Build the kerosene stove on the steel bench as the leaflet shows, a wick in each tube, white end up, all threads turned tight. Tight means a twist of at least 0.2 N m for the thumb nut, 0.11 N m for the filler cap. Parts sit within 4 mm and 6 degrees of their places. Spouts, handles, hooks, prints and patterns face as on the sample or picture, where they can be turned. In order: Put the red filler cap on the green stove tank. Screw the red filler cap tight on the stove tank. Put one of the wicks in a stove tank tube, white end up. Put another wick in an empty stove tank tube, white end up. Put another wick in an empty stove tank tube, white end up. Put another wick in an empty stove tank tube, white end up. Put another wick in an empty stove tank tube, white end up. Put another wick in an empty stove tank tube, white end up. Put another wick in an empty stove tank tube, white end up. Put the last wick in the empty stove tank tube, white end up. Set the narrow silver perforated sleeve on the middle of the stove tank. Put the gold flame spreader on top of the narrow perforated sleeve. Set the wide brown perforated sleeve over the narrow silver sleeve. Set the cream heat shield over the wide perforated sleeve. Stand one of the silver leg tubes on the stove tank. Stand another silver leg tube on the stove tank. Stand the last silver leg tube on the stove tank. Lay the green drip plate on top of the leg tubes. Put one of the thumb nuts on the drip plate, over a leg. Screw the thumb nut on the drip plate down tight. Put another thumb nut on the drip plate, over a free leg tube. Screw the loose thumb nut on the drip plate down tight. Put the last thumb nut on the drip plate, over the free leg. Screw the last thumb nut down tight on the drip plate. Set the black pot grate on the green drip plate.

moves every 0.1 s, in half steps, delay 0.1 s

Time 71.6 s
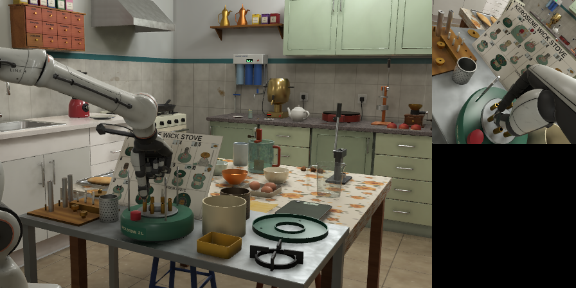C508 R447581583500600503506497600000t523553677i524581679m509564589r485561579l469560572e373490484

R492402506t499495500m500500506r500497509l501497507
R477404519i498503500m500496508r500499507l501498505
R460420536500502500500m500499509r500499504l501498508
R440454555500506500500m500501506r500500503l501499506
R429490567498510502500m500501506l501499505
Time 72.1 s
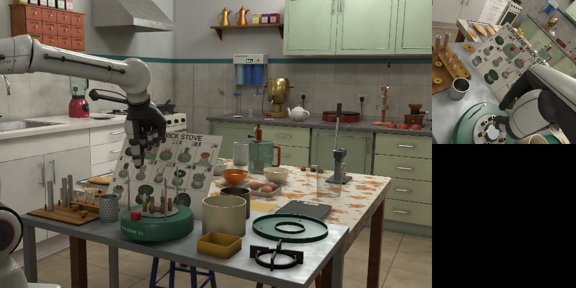C508 R441559589501600503508497600004t522548677i522585678m509561600r485558587l469556581e369490481

R425520569498510502500m500500503r500500503
R425534569500510500500m500500503r500500503l501500501
R425542567502512500500r500500503
R425542569502512502500
R425542567502510502500r500499502
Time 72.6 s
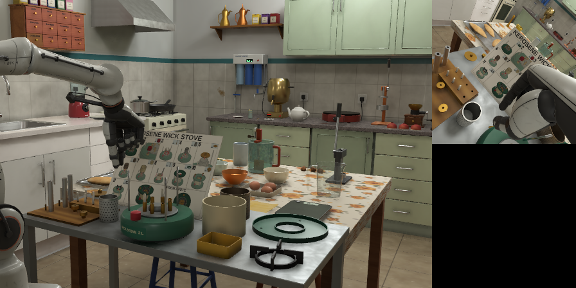C508 R421565607501600500518500598005t522548677i522585678m509562605r486558592l470556584e372490480

R425542567502510500500
R427546565502510500500
R429554565500510502500
R438568557500510502500
R450578546
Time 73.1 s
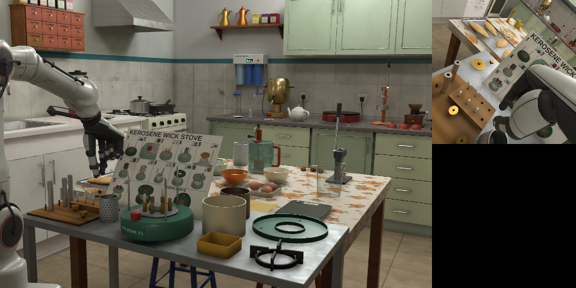C508 R401578625500600499528501596005t522548677i522585678m509562605r486557594l470556584e377490491

R465584530
R483580515
R496566502
R502544498
R502522496502502500500
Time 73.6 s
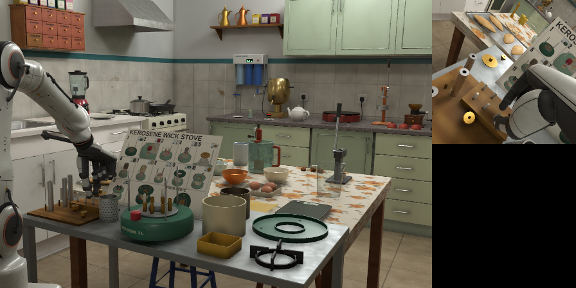C508 R395598631500600499529501596005t522548677i522585678m509562605r486557594l470556584e378492504

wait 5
R502500498
hold
hold
hold
R502500498t500506500i501494500
R502502498
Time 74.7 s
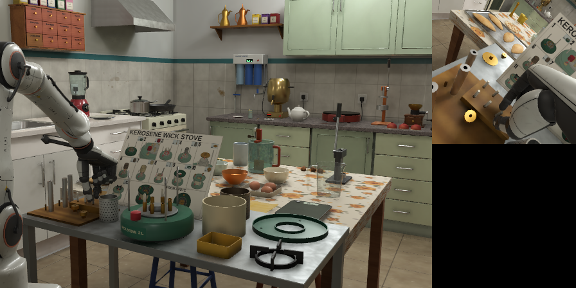C508 R395600631500600500530500595004t522548677i522585679m509562605r486557594l470556584e378492504

Rt500506500i501493500
Rt500506500i501494500
Rt499502499i500498499
Rt500507497i501492497m500499499r500500498l500500499
R502496500t501513495i502487495m500500495r500500496l500500496
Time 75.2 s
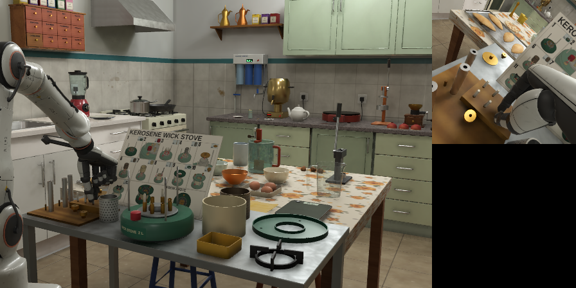C508 R395600631500600500530500595000t522554678i523579679m509562605r486557594l470556584e378492504

R502482500t502517494i503484494r500500496l501500496
R502464498t502516495m500500495r500500496l501501496
R506440492i503484494m500500496r500500496l501501496
R513424485m500500496r500501496
R531418475500504500500m500500496r500501496l500501497
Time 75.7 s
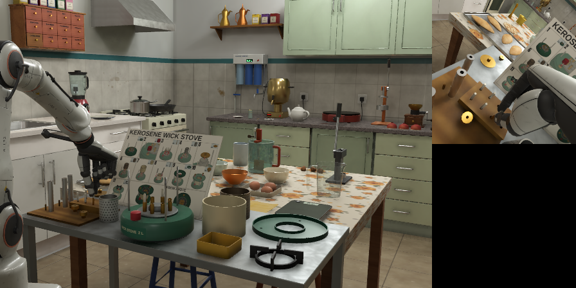C508 R396591630500600500530500595000t521555676i524577678m509562597r486557587l470557578e377491498

R546422462500508500500m500500496r500501496l500501497
R558432451500510500500m500500496r500501496l500501497
R566444445500512500500m500500496r500501497l500501497
R571454441500514498500
R573456439500514498500t503516495m500501497r499502498l500501499
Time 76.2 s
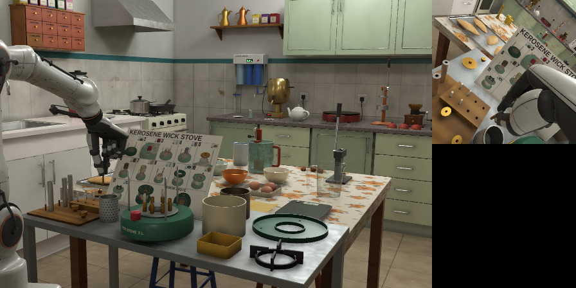C508 R409574620500600501537499593000t521555676i524577678m509562592r486558581l469558574e376490487

R573458439500514498500
R573458439500514498500
R573460439500514498500
R575464439500514498500
R577478437500512498500
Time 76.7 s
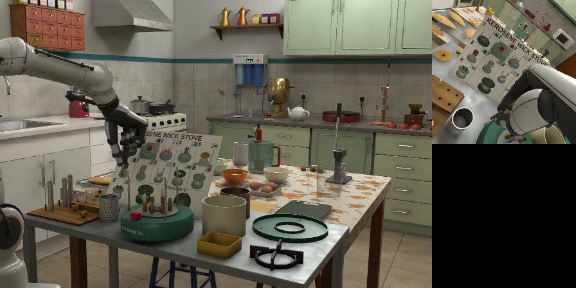C508 R430561603501600504550496587000t522555676i524577678m509563589r485560580l469559573e370491476

R573500441498510498500
R558538453
R541568468498502498500
R521568485
R508550496
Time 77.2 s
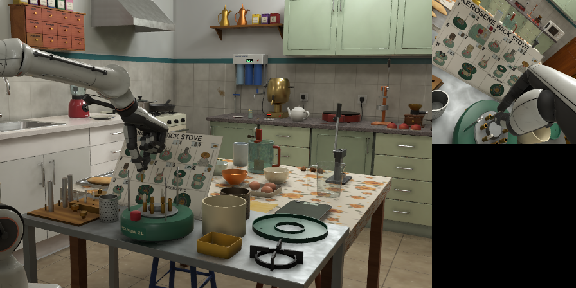C508 R445567591502600503554496584000t522555676i524577678m509563589r485560580l469559573e368491476

R500526498
hold
hold
R500500500
hold
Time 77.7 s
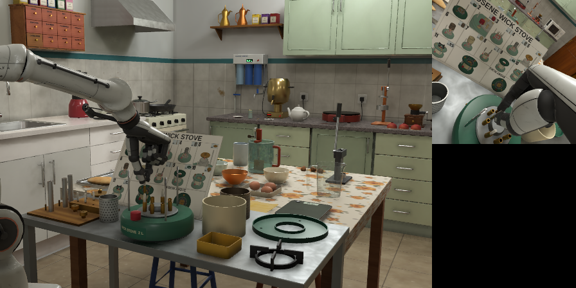C508 R446574590502600503555496584000t522555676i524577678m509563589r485560580l469559573e368491477

hold
hold
R498500500
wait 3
R500502500t504516495r500501499
R502506500
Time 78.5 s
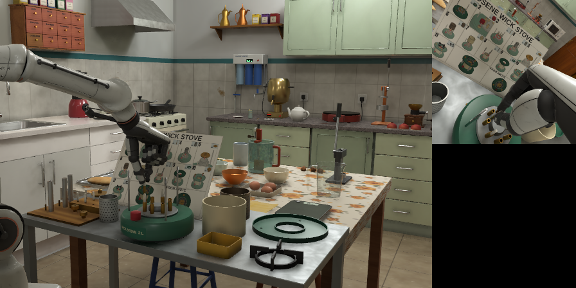C508 R446574590503600503555496584000t522555677i524577678m509563589r486560580l469559572e368491477

R502510498
R500510498
R500510498
R500510500
R500512500
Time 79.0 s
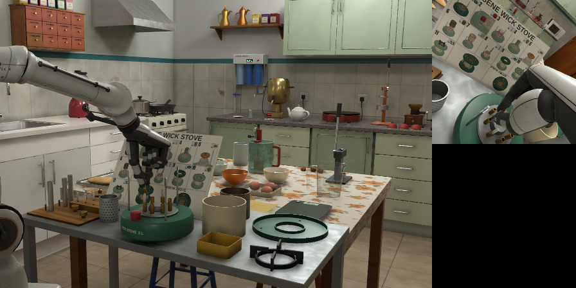C508 R446577590502600503555496584000t523555677i524577678m509563589r486561579l469559572e369491477

R500512500
R500510498
R500510498
R500512500
R500514500
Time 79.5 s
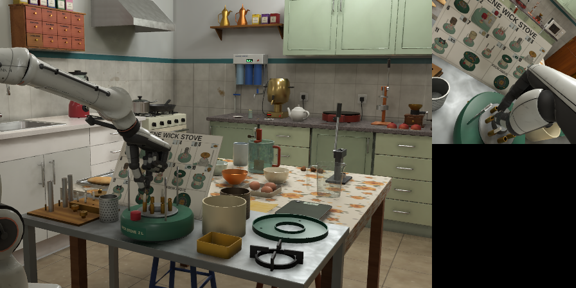C508 R446580590503600503555496584000t523555677i524577678m509563589r486561579l469559572e369491478

R500514500
R500514498
R500514498
R500514500
R500516500
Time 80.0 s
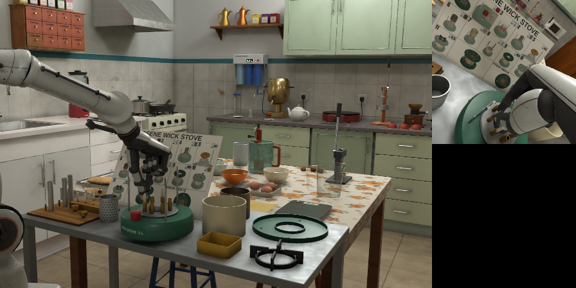C508 R446583590502600503555496584000t523555677i524577678m509563589r486561579l469559572e370490479

R500516498
R500514498
R500512500
R500510500
hold
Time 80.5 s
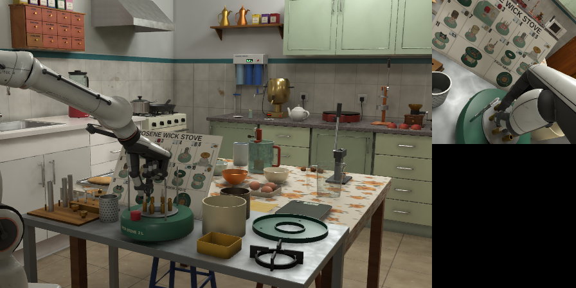C508 R446585590502600503555496584000t523555677i524577678m509563589r486561579l469559572e370490479

hold
Rt502509497i501491497
Rt500501500i500499500
Rt500499500i500501500
R500498500t500498500i500501500
R500476500t500498500i500502500
R500450500t501498500i500502500
R498422500t500495500i499505500m500500503r500498503l500499502
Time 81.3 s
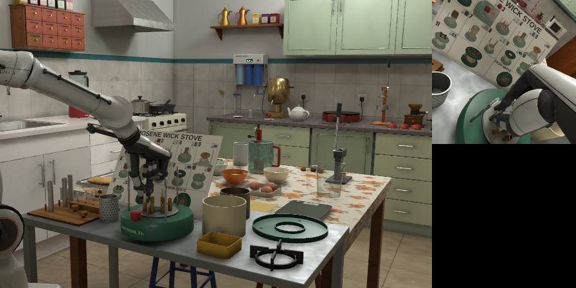C508 R446584590502600503555496584000t522552677i524580679m509563589r486561579l469559572e370490479

R492406502m500498510r500497509l501497507
R477404517500498500500t499497500m500500508r500499507l501498505
R457420532498494500500i499501500m500500504r500499504l501498507
R438460549498488500500m500498506r500500503l501499506
R427502559498482502500m499499507
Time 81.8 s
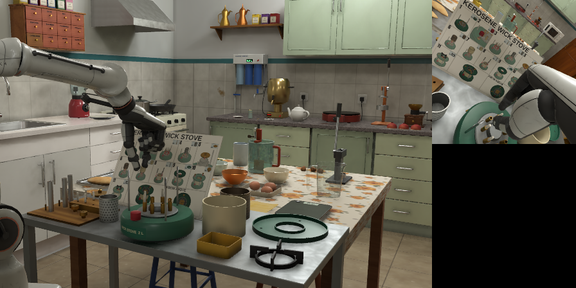C508 R441561594503600503553496585005t522548677i523585679m509563597r486558587l469556579e368491475

R421532562498478502500m500499505r500500503
R423544559500478502500m500501503r500500503
R423550559500478502500r500500503
R425550559500478504500
R423550559500478504500r500499502
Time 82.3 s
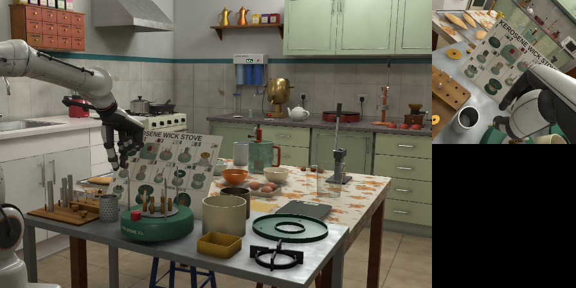C508 R419569611502600501535498594004t522548677i522585679m509562605r486558593l470556584e374490483

R425550559500478502500
R424550557500478502500
R424552557500478504500l500500501
R426552557502480504500
R430554553502482502500
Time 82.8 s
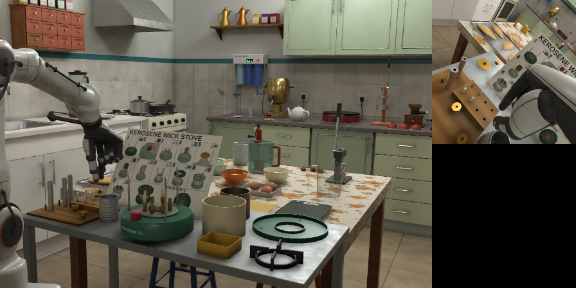C508 R398583627501600499515501599004t522548677i522585679m509562605r486557594l470556585e378491497

R444560543502488502500
R463564530
R483554513
R494540502
R500520498
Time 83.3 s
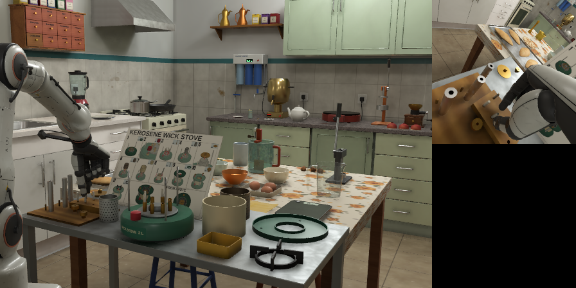C508 R388597635501600499508501600004t522548677i522585679m509562605r486557594l469556585e378492507

hold
hold
hold
hold
R500498498500498500500
hold
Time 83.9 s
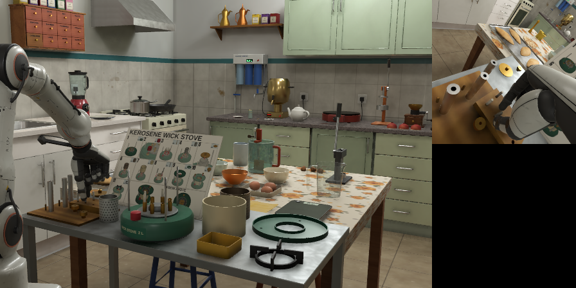C508 R387600635500600500508500600004t522548677i522585679m509562605r486557594l469556585e378492508

hold
hold
Rt500506500i501494500
R502500498
Rt500506500i501493500
Rt499505500i500493500
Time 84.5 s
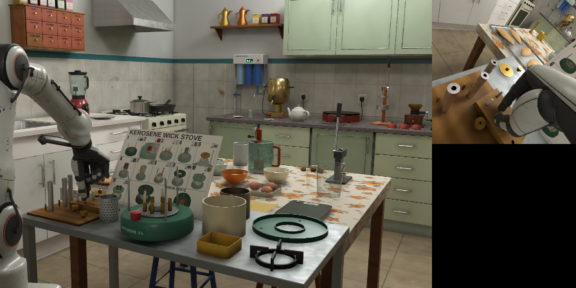C508 R387600635500600500507500600000t522553677i523579679m509562605r486557594l469556585e378492508

Rt500503499i500496499
Rt501509497i501491496m500500497r500501497l501500497
R500498498t502515494i503486494m500499495r500500496
R500480498t502517494i503484494r500500496l501501496
R502458496i503483494m500500495r500500496l501501496
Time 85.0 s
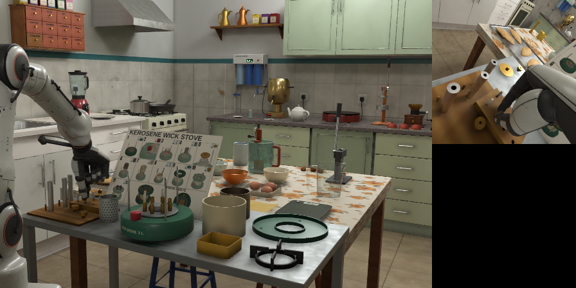C508 R387599635500600500507500600000t522555676i524577678m509561601r486557591l470556582e378492507

R512434491m500500495r500500496
R525422483m500500496r500500496l501501497
R549424470500496500500m500500496r500501496l500501497
R570438455500492500500m500500496r500501496l500501497
R584454446500488500500m500500496r500501496l500501497
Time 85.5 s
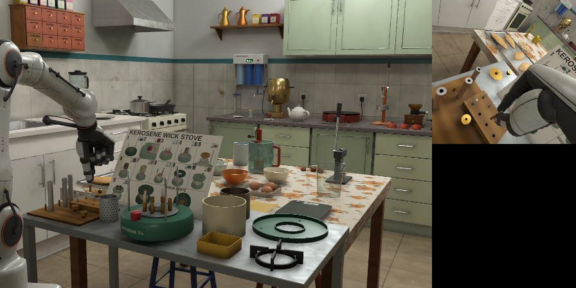C508 R397581629500600501504499600000t522555676i524577678m509561594r486558584l470558576e378491497

R592466442500486500500m500501497r499501496l500501497
R594476442500486500500
R594480442500486500500m500502498r499502498l500501498
R596480442500486500500
R596482442498488500500
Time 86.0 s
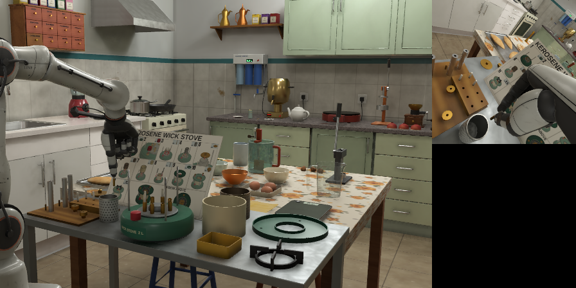C508 R419574616500600503492497600000t522555676i524577678m509563590r486559580l469559573e378490492

R594482442498488500500r500502499
R594484442498486500500
R596488442498488498500
R588498446498492500500
R562514461498496500500
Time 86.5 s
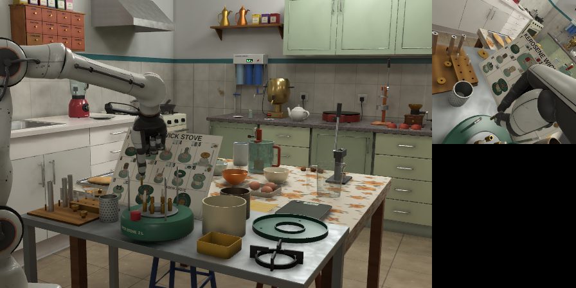C508 R446570599499600504481496598000t522555676i524577678m509564590r486561579l469560572e384491495

R531528481
R510524492
hold
hold
R500498500
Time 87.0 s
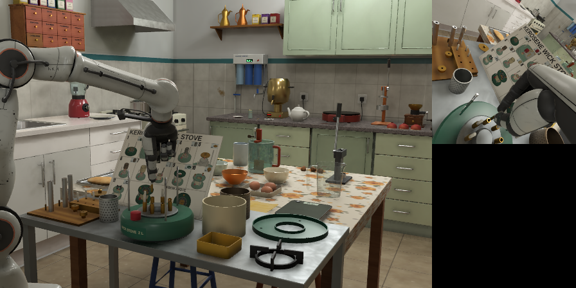C508 R451574597499600503480497598000t522555676i524577678m509564590r486561579l469560572e386491496

hold
hold
hold
R498500500
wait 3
R500502500
R500506500
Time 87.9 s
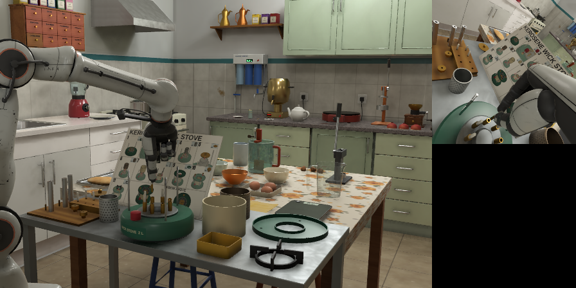C508 R451574597500600503480497598000t522555676i524577678m509564590r486561579l469560572e386491496

R500510500
R500510498
R500510498
R498510500
R498510500
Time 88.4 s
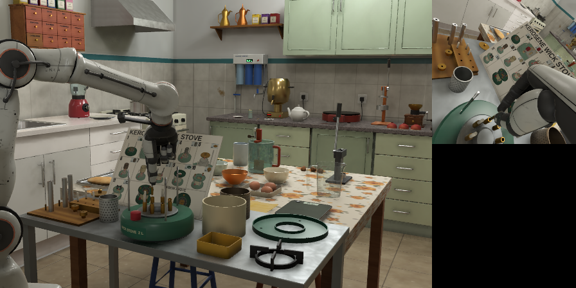C508 R451577597500600503480497598000t522555676i524577678m509564590r486561579l469560572e387491496

R500510498
R500510498
R500510500
R498512500
R498512498t503516495m500500499
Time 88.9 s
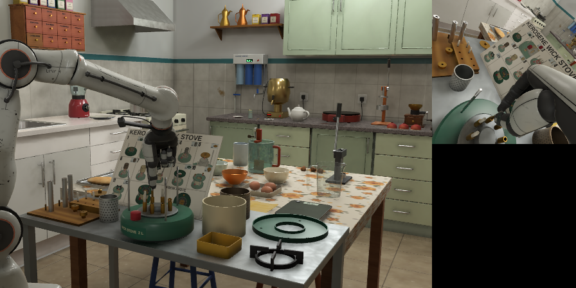C508 R451579597500600503480497598000t521555676i524577678m509564590r486561579l469560572e387491497

R500512498
R500514498
R500514498
R500514498
R500514500
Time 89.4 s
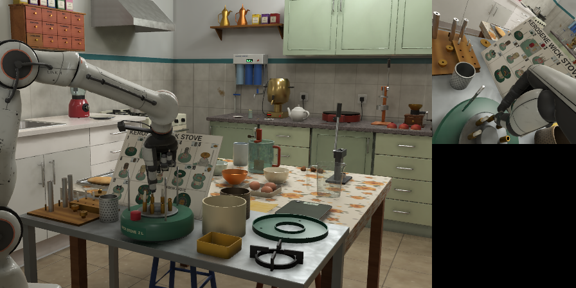C508 R451582597500600503480497598000t522555676i524577678m509564589r486561579l469560572e388491497

R498514500
R498514498
R500514498
R500512498
hold
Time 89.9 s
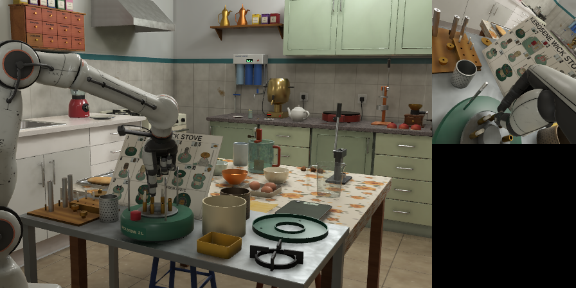C508 R451585597500600503480497598000t522555676i524577678m509564589r486561579l469560572e388491498

R500498500
hold
hold
R498500498
hold
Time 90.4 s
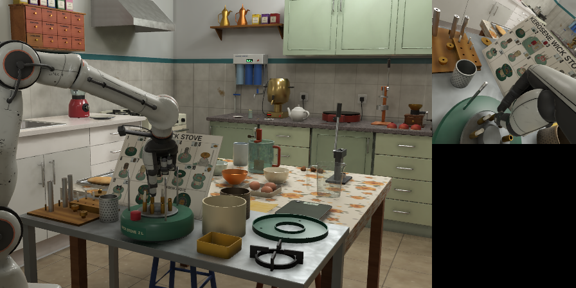C508 R451585597500600503480497598000t522555676i524577678m509564589r486561579l469560572e388491498

hold
R500502500t502509497i501491497
Rt500501500i500499500
R500500500t500499500i500501500
R498494500t500499500i500501500
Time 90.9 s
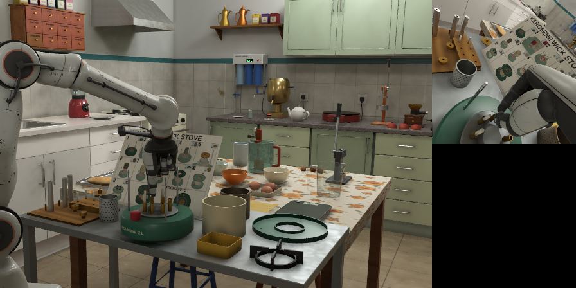C508 R451585597500600503480497598000t522554677i523578679m509564589r486561579l469560572e388491498

R496476500t500498500i500502500
R488458507t500498500i500503500
R461466530500502500500t500495499i499507499m500500503r500499502l500499502
R432488553500506500500t500496500m500498510r500497509l501497507
R419506566500510500500t500498500i499504500m500499507r500499507l500498505
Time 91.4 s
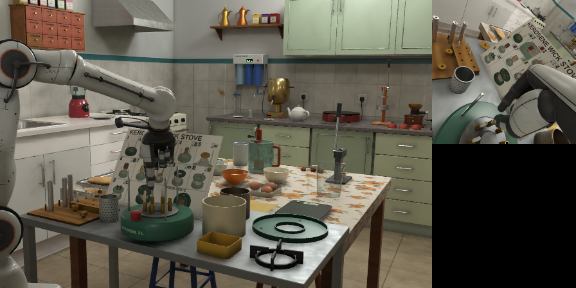C508 R445579601499600502481497598003t521549676i523583678m509563591r486560581l469559573e385491497

R415512568500514500500m500497507r500499504l501498508
R417514566500514500500m500498506r500500503
R415514566502514500500l501498504
R415516566502514500500m499500503r500500503l501500502
R417518566502514500500m499501502r500500503l501500502
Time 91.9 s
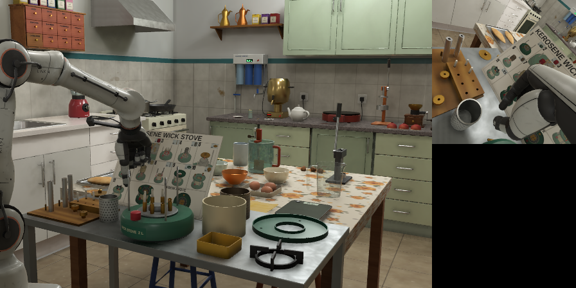C508 R425582618500600501492499600004t521548677i523586678m510560602r486558589l469556583e382491498

R419518566502514500500m500501502r500500503
R417518566500516500500m500501502r500499502l500500501
R417520568502514500500m500501502r500499502
R421524564502512500500
R434538551502508500500
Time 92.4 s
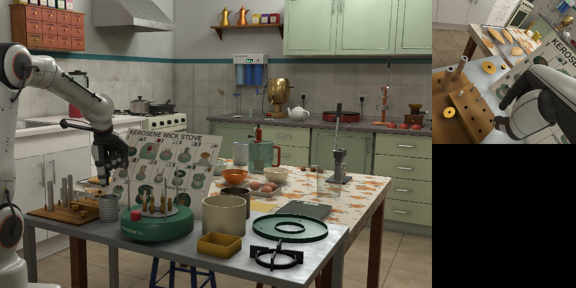C508 R403588636500600499506501600004t521548677i523586678m509561605r486558593l470556585e381492506

R454548536
R477546519
R494536504
R502520498
hold
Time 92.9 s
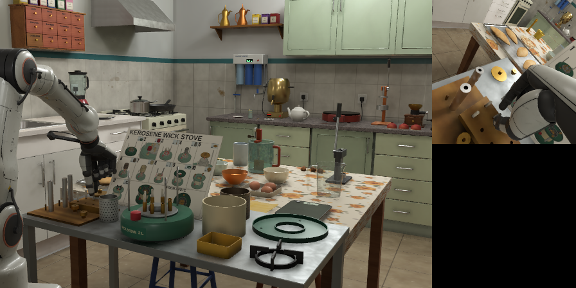C508 R392599644501600499510501600004t521548677i522586678m509562606r486557594l470556585e380495516

hold
hold
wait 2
R500496496
hold
hold
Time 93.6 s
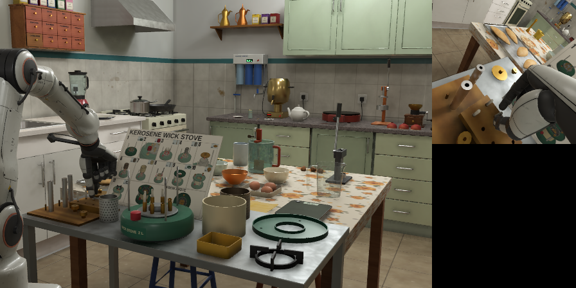C508 R392600644501600500510500600004t521548677i522585678m509562606r486557594l470556585e380495515

hold
R502500498t500505500i500495500
hold
R502500498t500505500i501494500
Rt500505500i501494500
Rt500504500i501494500
Rt500502499i500497499
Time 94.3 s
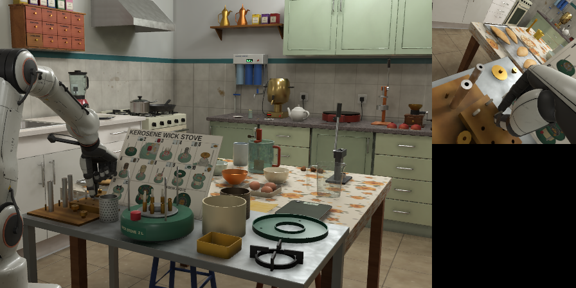C508 R392600644501600500510500600000t522554677i523579679m509562606r486557594l470556585e380495516

R500496498t501508497i501491496m500500497r500500497l501500497
R500482498t501515494i502486494m500499495r500500496l501500496
R502462496t502516494i503485494r500500496
R513442485t502516495m500500495r500500496l501501496
R527432473500502500500m500500495r500500496
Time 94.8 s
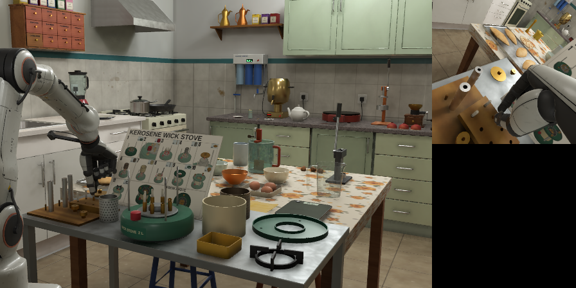C508 R393595644501600500510500600000t522555676i523577678m509561601r486557589l470556581e380494512

R544432456500504500500m500500496r500501496l501501497
R559442441500508500500m500500496r499501496l500501497
R569452433500510500500i502484494m500500496r499501496l500501497
R571458431500510500500m500500496r499501496l500501497
R571464429498510500500m500501496r500501497l500501497
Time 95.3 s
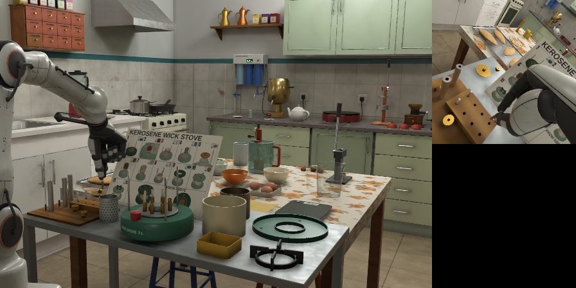C508 R407579630500600502516498599000t522555676i523577678m509561594r486558583l470558576e379490496

R573464429498512500500
R575466429500512498500m500501497r500502498l500501498
R573466429500510498500
R573466429498510498500
R573464431498512498500
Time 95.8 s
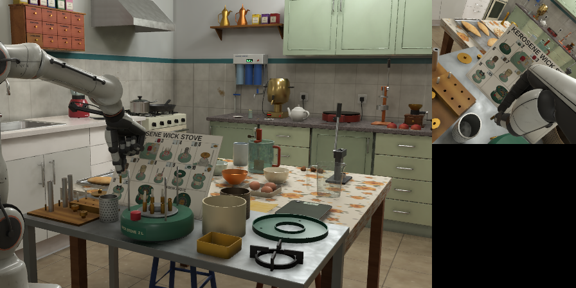C508 R424570613501600503524497597000t522555676i523577678m509563590r486560580l469559572e375490486

R573466431498512498500
R573466429498512498500
R575466429498510500500
R575468431500510500500
R575486431498510498500
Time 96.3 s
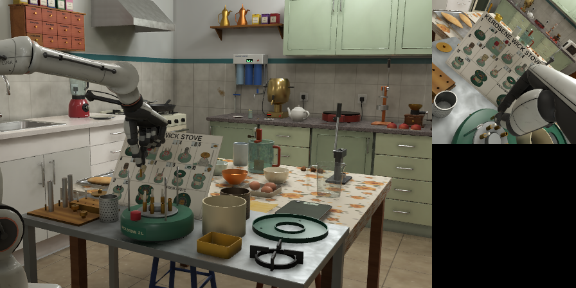C508 R446560593501600504535496594000t522555676i523577678m509563589r486560580l469559572e369490480

R571506433498508498500
R558542445
R538570462498502498500
R521572481
R508552494
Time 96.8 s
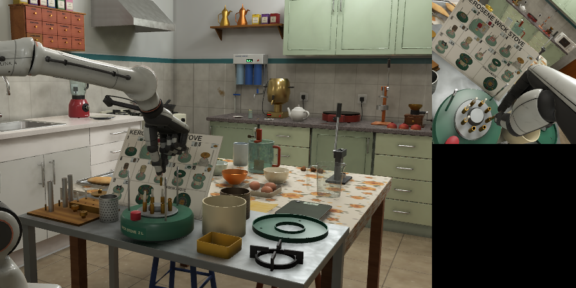C508 R461569579501600504539496592000t522555676i523577678m509563589r486560580l469559572e370490482

R500528498
hold
hold
hold
R500500500
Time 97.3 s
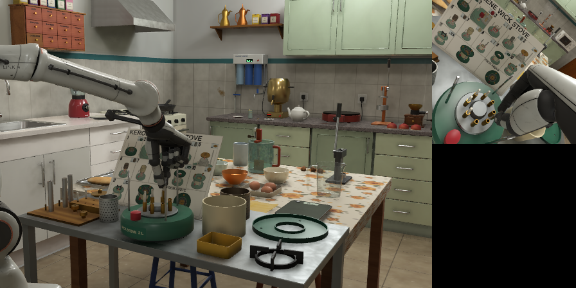C508 R461574579502600503540496592000t522555676i523577678m509563589r486560580l469559572e370490483

hold
hold
R500500502
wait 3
R498502498
R498508498
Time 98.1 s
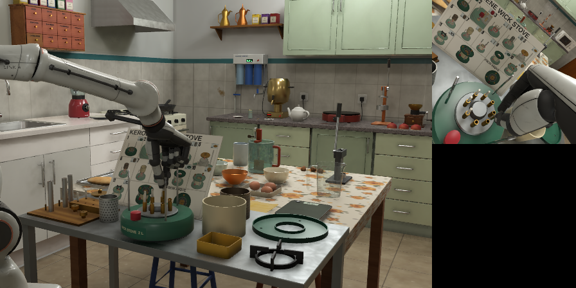C508 R461574579502600503540496592000t522555676i523577678m509563589r486560580l469559572e370490483

R498510496
R500510496
R500510498
R498510500
R498510500
